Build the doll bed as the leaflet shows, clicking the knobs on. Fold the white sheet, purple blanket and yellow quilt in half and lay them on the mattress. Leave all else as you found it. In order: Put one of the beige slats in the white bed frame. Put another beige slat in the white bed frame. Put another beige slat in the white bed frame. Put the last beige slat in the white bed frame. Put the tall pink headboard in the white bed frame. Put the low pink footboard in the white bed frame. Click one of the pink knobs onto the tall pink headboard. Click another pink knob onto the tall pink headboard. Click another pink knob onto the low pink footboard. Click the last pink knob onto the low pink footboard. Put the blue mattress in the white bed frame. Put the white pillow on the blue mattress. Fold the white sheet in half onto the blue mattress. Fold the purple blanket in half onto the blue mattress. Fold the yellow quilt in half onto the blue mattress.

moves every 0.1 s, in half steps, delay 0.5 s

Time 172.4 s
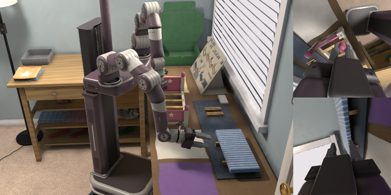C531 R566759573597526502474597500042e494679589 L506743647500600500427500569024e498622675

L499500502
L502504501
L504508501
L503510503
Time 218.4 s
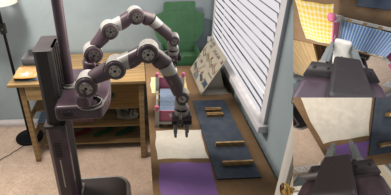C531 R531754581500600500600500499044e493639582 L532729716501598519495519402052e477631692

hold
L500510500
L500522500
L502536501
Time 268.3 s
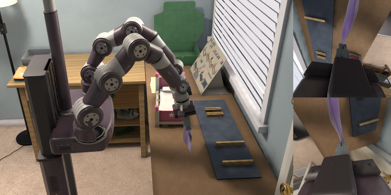C531 R538726557522597499597478500002e481618541 L540727603522597498403522501002e476622609

R503494549 L501494548505500497500
R501494550501500498500 L501494548
R501492548 L503492549504500499500
R501492548 L501492548
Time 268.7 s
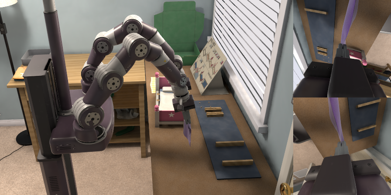C531 R539724568523597500597477499002e481620547 L541725613523597499403523501002e476621615

R502492546 L502492546504500499500
R501494542501500498500 L503492542
R501494535 L503492536504500499500
R500494525 L502494523
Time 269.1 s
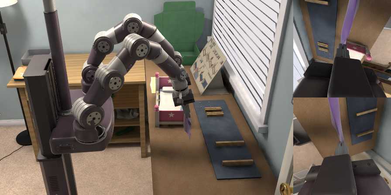C531 R540723579524597499597476499002e481622552 L542724624524597501403524501002e476621620

R500496515 L501496513
R499498504 L499496504
hold
hold
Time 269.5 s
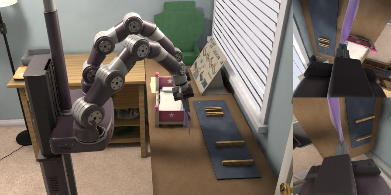C531 R541722589525597499597475499002e481626558 L543723635525597503403525502002e476622624

hold
hold
hold
hold
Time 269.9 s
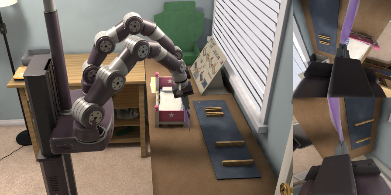C531 R541721593525597499597475499002e481627560 L543722639525597505403525502002e476622626

R497500495 L497498495
hold
R497498495
hold
R499498498 L499498498
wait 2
B500501500
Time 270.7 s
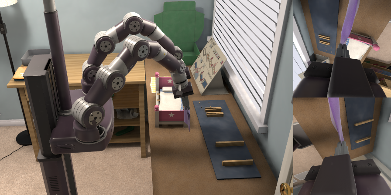C531 R541722593525597499597475499002e481627559 L543722638525597505403525502002e476622625

B500508500
B499520500
B498533499
B498543499
B497552500
B497559500
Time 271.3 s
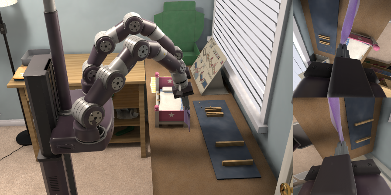C531 R541722593525597499597475499002e481627559 L543722638525597505403525502002e476622626

B497562499
B497562499
B497559499
B497555499
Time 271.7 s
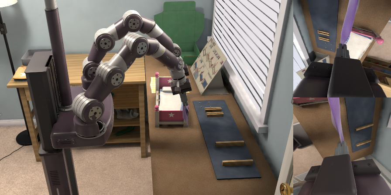C531 R539722605525597500597475499002e479627572 L542722650525597505403525503002e474622638

B498547500
B498537500
B499525500
R498498491502500499500 B499513500
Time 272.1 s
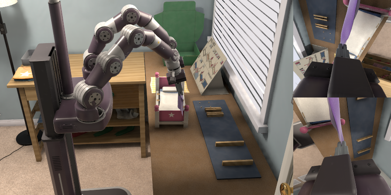C531 R536722632525597499597475499002e475627598 L538723677525597504403525503002e471622664

hold
hold
hold
hold
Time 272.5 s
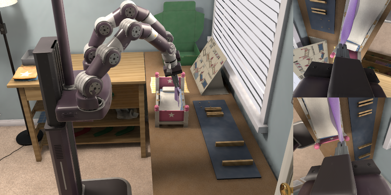C531 R533722653525597499597475499002e473627619 L536723698525597504403525503002e468622685

hold
R498498499 L498498499
hold
hold
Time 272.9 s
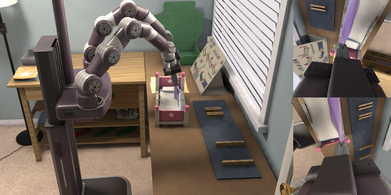C531 R533722655525597500597475498002e472626622 L535722700525597505403525503002e468622688

hold
hold
R504502499 L504502499
R514506502 L511506499501498498500
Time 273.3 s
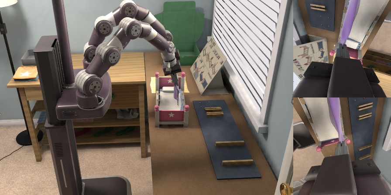C531 R533722656526597500597474498002e472626622 L535723701525597504403525503002e468622688

R524510502501500498500 L521512499
R531514502 L529516502499500498500
R534518503 L532518505499500496500
R534520505501498496500 L534518505
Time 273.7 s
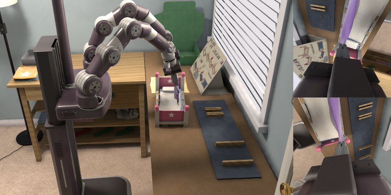C531 R533722655526597500597474498002e472626622 L535722701525597504403525503002e468622688

R534520505 L532518503
R531520502 L531518502
R523520500 L522520502
R513522499 L512522501501498498500
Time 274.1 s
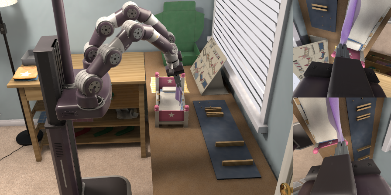C531 R538724656526597500597474498002e476631623 L540725701525597504403525502002e472625689

R504516499 L504516499
R500510500 L499510498501500498500
hold
hold
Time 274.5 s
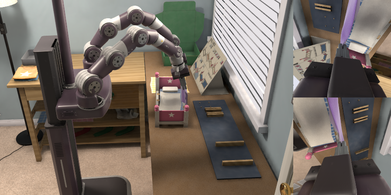C531 R546729657527596500596473499002e481638624 L547730702526596504404526502002e477632690

R497498497
hold
hold
hold
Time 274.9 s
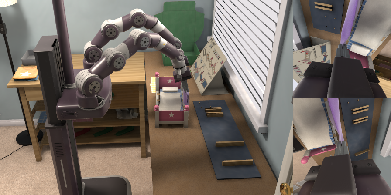C531 R548733658527596500596473499002e482642625 L549734703527596505404527501002e480635690

hold
hold
hold
hold
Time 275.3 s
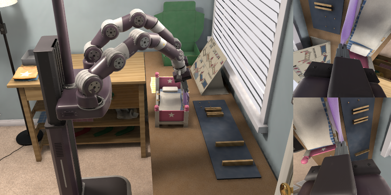C531 R548733658527596500596473499002e482642625 L549734703527596505404527501002e480635690

hold
R497502495499498498500 L497502495
R495506495 L495506495
R488508497499500498500 L490508497501500498500
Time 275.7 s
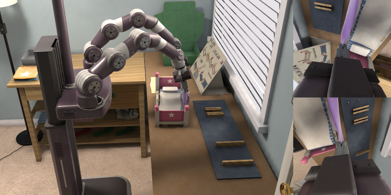C531 R548733658527596500596473499002e482642625 L549734703527596504404527501002e480635690

R484510498499500496500 L484508498501500496500
R478510498500500494500 L478508498502500492500
R473508499500500492500 L473510499503500490500
R474508497501500490500 L474510497503500490500
R474512495501500490500 L476510496502500492500
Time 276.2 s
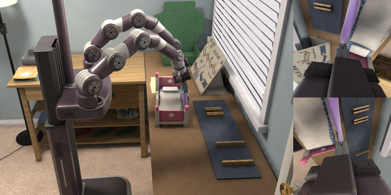C531 R547735657528596500596472500002e482642625 L549736702527596505404527501002e480635690

R476514496500500492500 L476512496502500492500
R476514496500500492500 L476514496503500490500
R476516496501500490500 L476516498503500490500
R476516498501500490500 L478516498503500490500
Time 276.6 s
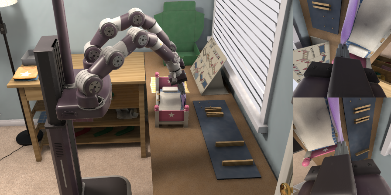C531 R543737657533594499594467500002e480640626 L544738702533594506406533502002e477633690

R474516497501500490500 L478516498503500490500
R476516498501500490500 L478514498503500490500
R476516498500500492500 L476516498503500490500
R476516498500500492500 L478516498503500490500
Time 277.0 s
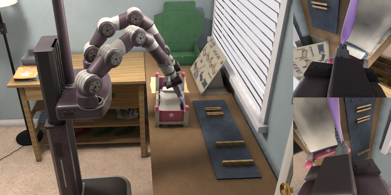C531 R538741657540592499592460500002e477638628 L539742702539592507408539502002e475632690

R478516498501500490500 L479514501503498488500
R478518498501502490500 L477516500501500490500
R478516498501502490500 L477516500501500490500
R478516498499500489500 L477518500503500490500
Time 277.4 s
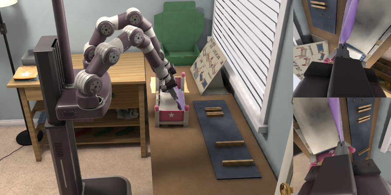C531 R533745657547588500588453500002e474638629 L535745702546588509411546503002e474633690

R476516498499500489500e486516513 L478516498503500490500
R478516498501500490500e489514516 L478516498501500490500
R478518498501500490500e486518513 L478516498499502489500e503512505
R478516498501500490500 L477516500499502487500e510520515
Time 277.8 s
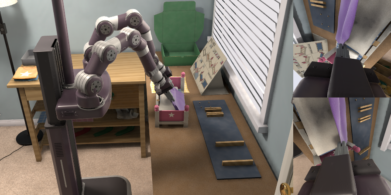C531 R529748657553585500585447500002e471641631 L530749702552585510415552503002e474635690

R478516498499500489500e492510506 L477516500497502487500e508524517
R478516498499500489500 L480516499497502489500
R477518500499500489500 L477516500494502490500
R478516498501500490500 L477514500494502490500
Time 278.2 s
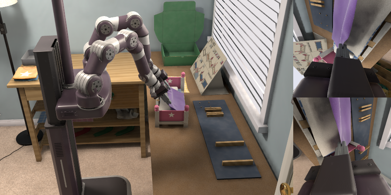C531 R524752657560580500580440500002e467645634 L526753702559580510419559504002e474639692

R478514498500500492500 L480514499496502491500
R482510497500500494500 L484512498496502493500
R488508497501500496500 L488508499497502495500
R492504498 L490504499
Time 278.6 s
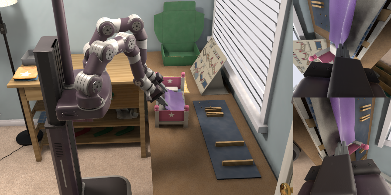C531 R520756657566575499575434500002e464649637 L521757702565575508424565504002e475644695

R494502498501500498500 L494500498499500498500
hold
hold
hold
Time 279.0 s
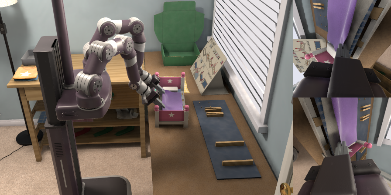C531 R516759657570571499571430500002e461653639 L517760702570571504428570502002e475649699

hold
R499498498500500500515 L499498498500500500514
R499498498500500500509 L499498498500500500509
hold
